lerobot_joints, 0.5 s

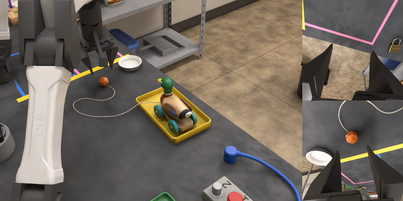R joints 58 48 49 69 84 -30, 325 110 60, 4 25 -97, -100 3 -3, 54. L joints -15 19 76 83 89 -1, 369 382 147, 4 -1 -100, -25 97 -2, 75. Camera 109 -657 578, 33 70 -64, 89 -46 -4
{"right_j1.pos": 57.6, "right_j2.pos": 48.4, "right_j3.pos": 49.0, "right_j4.pos": 69.2, "right_j5.pos": 84.2, "right_j6.pos": -30.0, "right_grip.pos": 73, "left_j1.pos": -15.4, "left_j2.pos": 19.2, "left_j3.pos": 75.9, "left_j4.pos": 83.0, "left_j5.pos": 88.8, "left_j6.pos": -0.7, "left_grip.pos": 100}

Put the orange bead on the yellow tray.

{"right_j1.pos": 57.6, "right_j2.pos": 54.3, "right_j3.pos": 46.5, "right_j4.pos": 69.7, "right_j5.pos": 84.6, "right_j6.pos": -30.1, "right_grip.pos": 73, "left_j1.pos": -15.4, "left_j2.pos": 19.2, "left_j3.pos": 75.9, "left_j4.pos": 83.0, "left_j5.pos": 88.8, "left_j6.pos": -0.7, "left_grip.pos": 100}
